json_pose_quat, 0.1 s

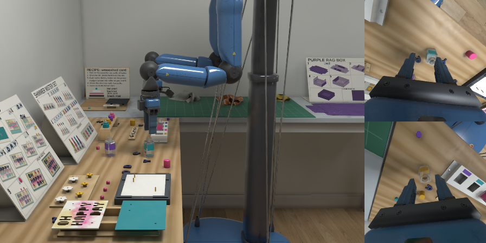R 377 -222 96, 0 0 -100, -68 74 0, 48. L 358 285 103, 0 -1 -100, -36 93 -1, 48. Base. Camera 250 1959 536, -1 -97 -23, -100 1 1
{"right": {"position": [0.377, -0.222, 0.096], "rotation": [0.000, -0.363, 0.932, 0.001], "gripper": 0.048}, "left": {"position": [0.358, 0.285, 0.103], "rotation": [0.002, 0.185, -0.983, 0.003], "gripper": 0.048}, "base": [0.000, 0.000, 0.000]}

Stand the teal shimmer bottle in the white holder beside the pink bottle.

{"left": {"position": [0.361, 0.308, 0.096], "rotation": [0.001, 0.192, -0.981, -0.001]}}
